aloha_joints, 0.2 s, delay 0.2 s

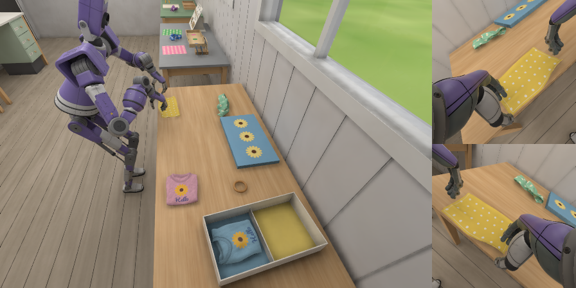R joints 48 39 -39 140 34 -99 52, 357 -93 72, -22 8 -97, 96 20 -20, 37, tips 15 21 124, 21 72 125, 4 73 125, -13 73 122. L joints 51 47 -42 140 40 -92 54, 359 114 72, -22 -8 -97, -96 21 20, 40, tips 15 -19 124, 21 -74 126, 4 -74 125, -13 -75 121. Torso joints 420. Base. Camera 507 -1253 841, 15 70 -70, 98 -18 4
[0.888, 0.825, -0.728, 2.446, 0.691, -1.612, 0.948, 0.42, 0.015, -0.019, 0.124, 0.021, -0.074, 0.126, 0.004, -0.074, 0.125, -0.013, -0.075, 0.121, 0.829, 0.672, -0.677, 2.441, 0.596, -1.733, 0.901, 0.38, 0.015, 0.021, 0.124, 0.021, 0.072, 0.125, 0.004, 0.073, 0.125, -0.013, 0.073, 0.122, 0.420, 0.000, 0.000, 0.000]

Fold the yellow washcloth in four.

[0.892, 0.850, -0.709, 2.424, 0.731, -1.551, 0.881, 0.50, 0.015, -0.015, 0.124, 0.021, -0.078, 0.126, 0.004, -0.077, 0.125, -0.013, -0.079, 0.121, 0.835, 0.682, -0.679, 2.441, 0.617, -1.701, 0.852, 0.50, 0.015, 0.015, 0.124, 0.021, 0.078, 0.125, 0.004, 0.079, 0.125, -0.013, 0.079, 0.122, 0.420, 0.000, 0.000, 0.000]
